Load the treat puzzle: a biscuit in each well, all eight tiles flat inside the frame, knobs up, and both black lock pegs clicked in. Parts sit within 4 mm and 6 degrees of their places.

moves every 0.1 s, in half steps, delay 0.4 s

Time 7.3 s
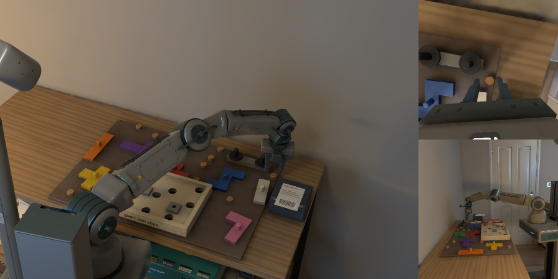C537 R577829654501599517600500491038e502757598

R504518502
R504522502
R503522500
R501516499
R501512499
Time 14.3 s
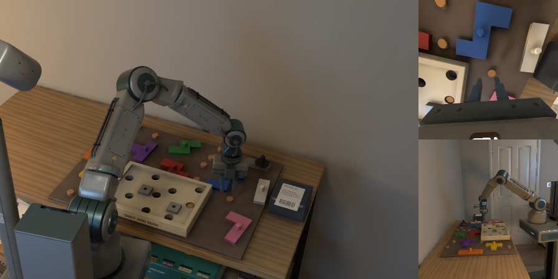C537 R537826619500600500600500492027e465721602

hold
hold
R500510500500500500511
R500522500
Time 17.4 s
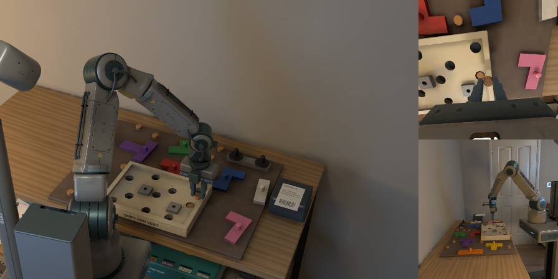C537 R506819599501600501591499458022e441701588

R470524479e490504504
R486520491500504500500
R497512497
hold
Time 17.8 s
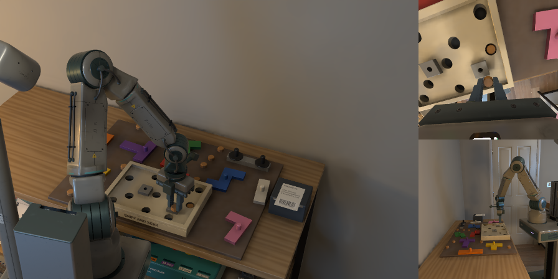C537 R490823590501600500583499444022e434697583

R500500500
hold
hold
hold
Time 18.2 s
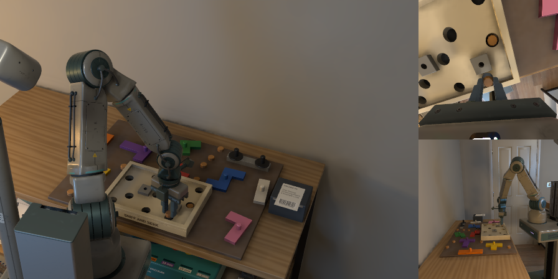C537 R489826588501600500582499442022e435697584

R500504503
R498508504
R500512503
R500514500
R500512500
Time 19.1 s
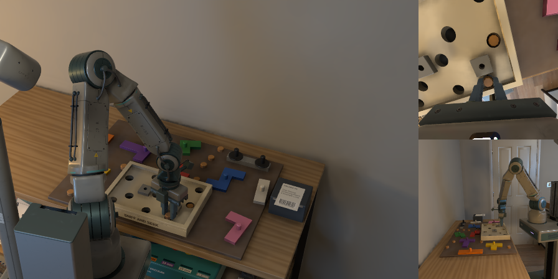C537 R489829589501600500582499442022e436699586

R500500500500500500510
hold
hold
hold
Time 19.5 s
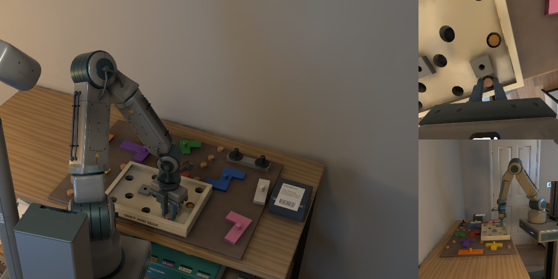C537 R488830589501600500582499442022e437699587

R500492500
R501480501
R505468514
R514456539
R525458565e471512510
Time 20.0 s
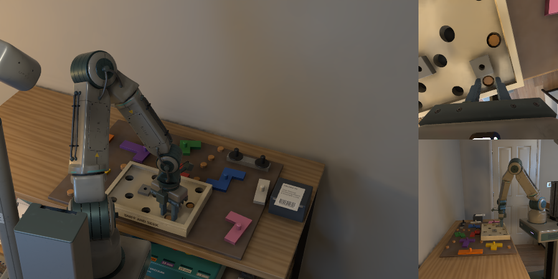C537 R489829589501600500582499442032e436699586

R531474583e482530533
R535490593e497540547
R536498597e508544550
R538500596501500501500e514546550
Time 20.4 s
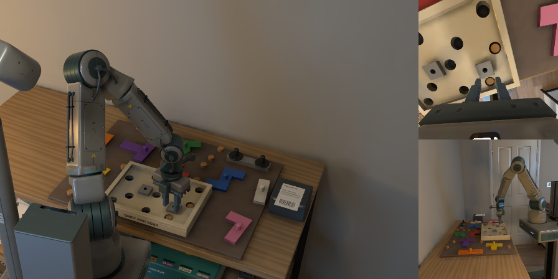C537 R491821597501600500582499442032e431698585

R538500596e518548549
R539500598e523548545
R539502598e525550542
R538502596e530552541
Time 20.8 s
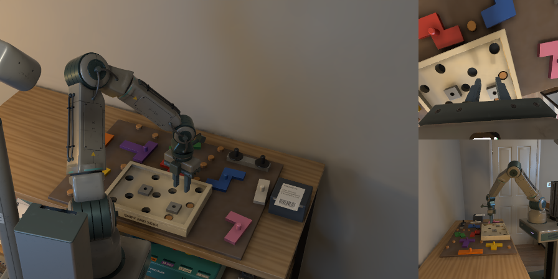C537 R499819617501600500582499442032e432708595

R538502596e533552538
R536504597e540556537
R536508597e544560535
R536512595e550564533
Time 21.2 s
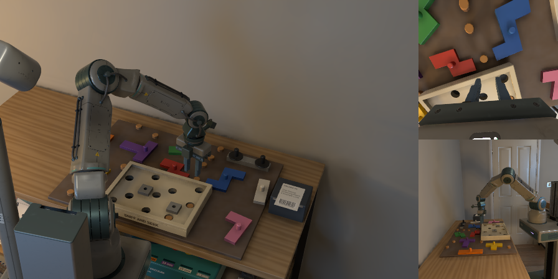C537 R507819638501600500582499442032e437719605

R537516592e554568529
R531522580503502500500e553568524
R526528563
R517528542
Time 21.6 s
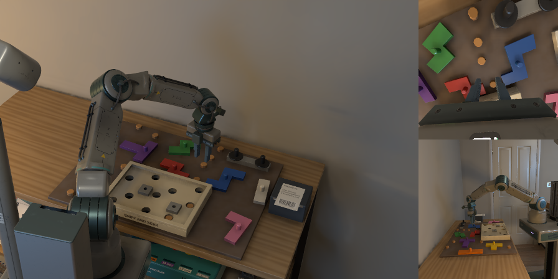C537 R515821659501600499582499443032e446732613

R509524522
R503514509
R501506501
hold
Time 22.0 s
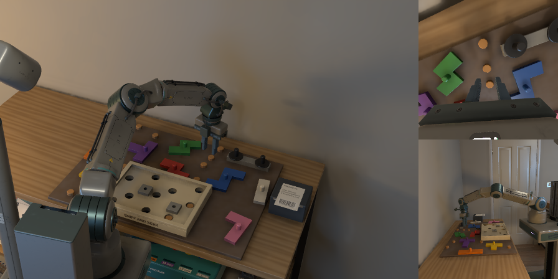C537 R521826672501600500581499442032e456745617

hold
hold
hold
R501510499500500500506
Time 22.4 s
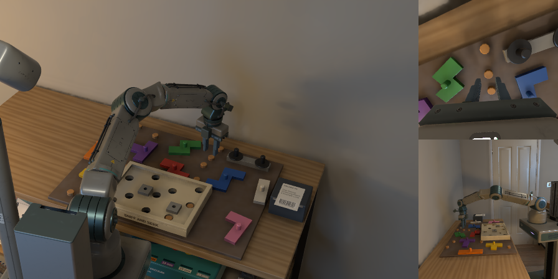C537 R521828673501600500581500442032e457747617

R501520499
R501526499
R501526499
R500520500
R500514500
hold
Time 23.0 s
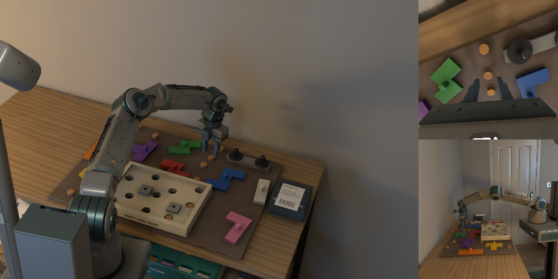C537 R521831673501600500581500442038e457748617

R500502500
R500500500
hold
R500500500500500500481
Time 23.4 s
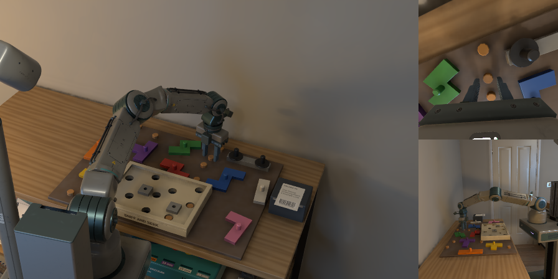C537 R521835673501600500581500442038e458750618

hold
hold
hold
R499498499
R500486497500500500496
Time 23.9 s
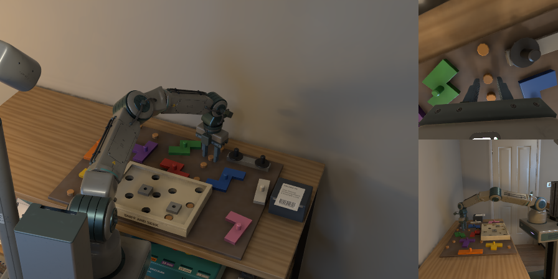C537 R521835673501600500581500442023e458750618

R499470493500502500500
R494454467500510500500
R487446439500518500500e457436486
R480454414500524500500e447430481
R478468400499528501500e447432476
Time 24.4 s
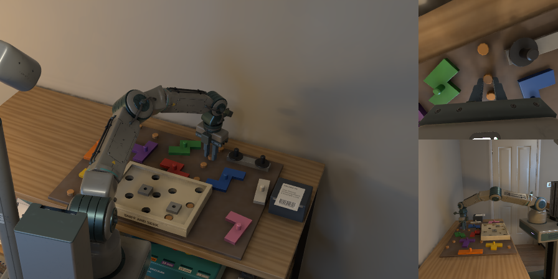C537 R521832673501600500581500441022e457748617

R478484392497530500500e451440474
R477494390497532500500e457448474
R477502393499532501500e465454475
R479506396500530500500e472462476
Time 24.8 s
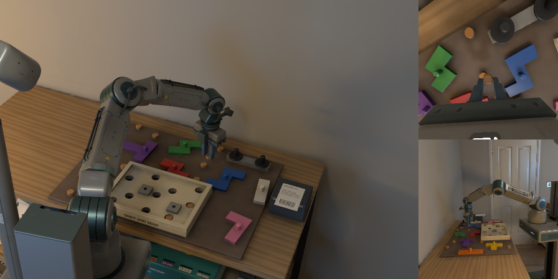C537 R518823656500600501570500429022e447733613

R483508409499526499500
R484510427497522500500
R489514456499514501500
R496514479500506500500
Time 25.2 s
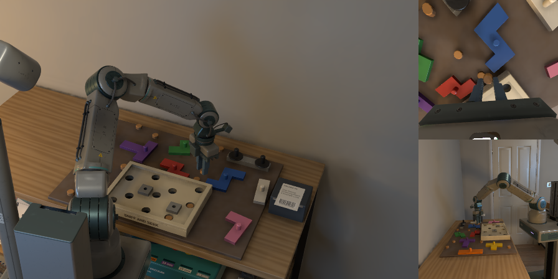C537 R513823633500600501552501415022e439722607

R499508493
hold
hold
hold
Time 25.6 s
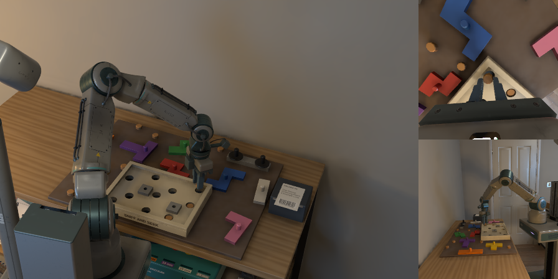C537 R511825623501600501542501409022e438719605

hold
R501500499
R501502499
R501504499
R500508500
R500512500
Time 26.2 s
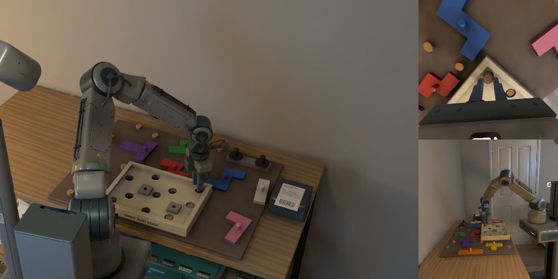C537 R510826622501600501542500409022e438719605

R500514500
R501512499
R500510500
R500506500
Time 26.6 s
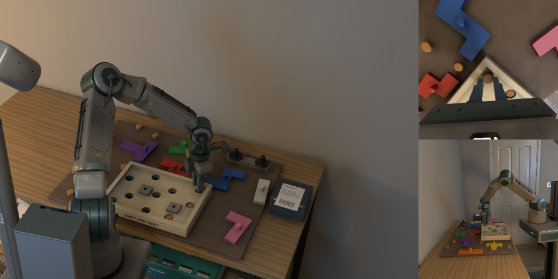C537 R511827622501600501542500409022e438720606

hold
hold
R500500500500500500510
R500500500500500500505
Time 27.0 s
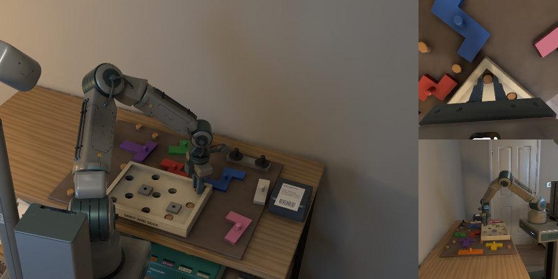C537 R511829622501600501542500409022e439721607

R501498499500500500494
R501488499
R500478506
R498468527e484500501
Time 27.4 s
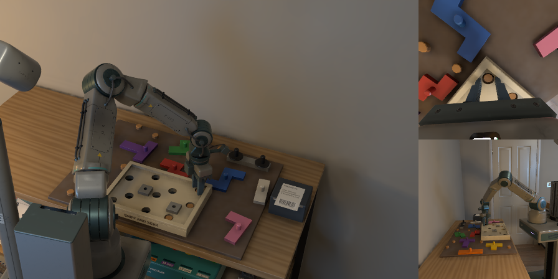C537 R510829622501600501542500409030e439721607

R497468549
R496480569
R496498578499502501503
R495514568
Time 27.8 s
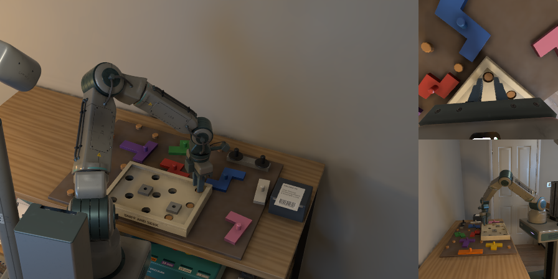C537 R511825624501600501542501409024e438720606

R497526549500500500500
R499524525
R500518508
R500510500
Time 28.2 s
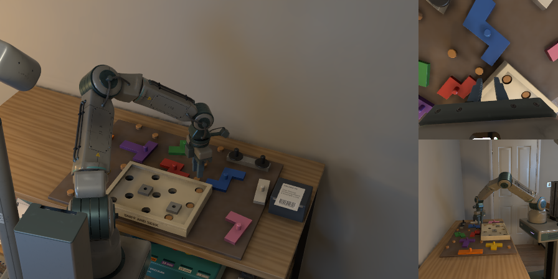C537 R510824639500600500542500409027e437726609

hold
hold
hold
hold
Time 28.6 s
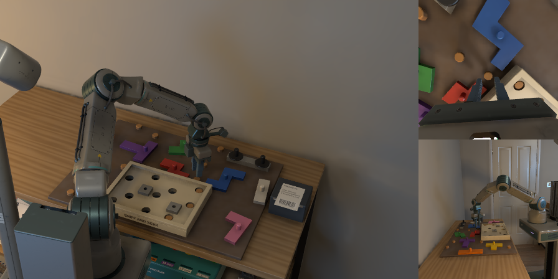C537 R509828643500600500542500409027e438729611

R501510501500500500510e497512506
R501522501
R500528500
R501526499
R501520499
R500514500
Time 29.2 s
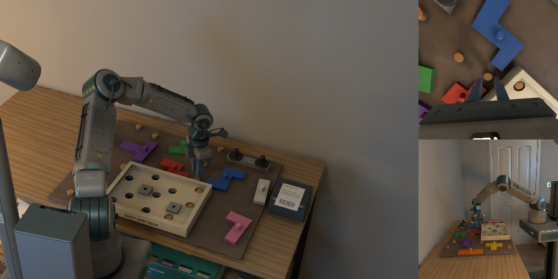C537 R510829643500600500542500409037e438731612

R499506501
R500502500
hold
hold
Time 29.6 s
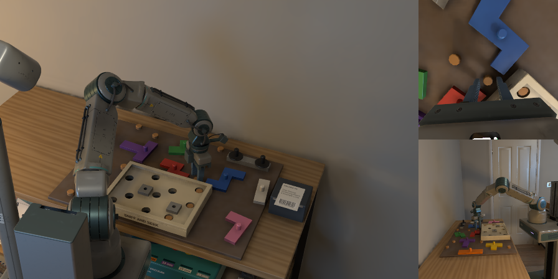C537 R510834643500600500542500409037e439733613

R500500500500500500482
hold
hold
R500500500500500500496
R500498500
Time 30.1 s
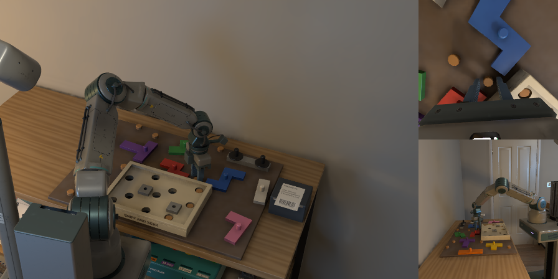C537 R510835643500600500542500409037e439733613

R500486500
R499468499
R493446493500504500500
R482434484500508500500e471460478
R459440465500518500500e450456470
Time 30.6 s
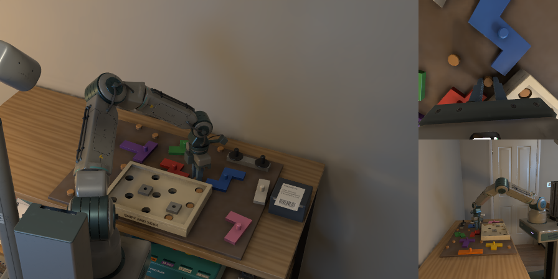C537 R510835643500600500542500409022e439732613

R435456445500530500500e432452462
R422476434500534500500e425458458
R419494431499536501500
R420506429497538500500
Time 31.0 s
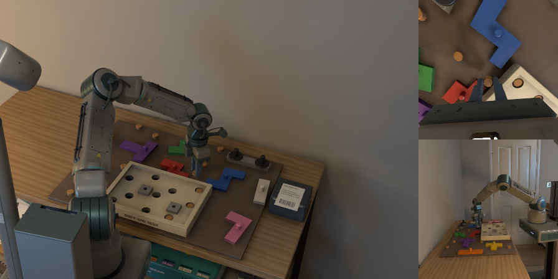C537 R507823640500600500538500407022e432724608

R423512432497536500500
R435520443499530501500e447490473
R452524457500522500500e461500485
R471524475500512500500
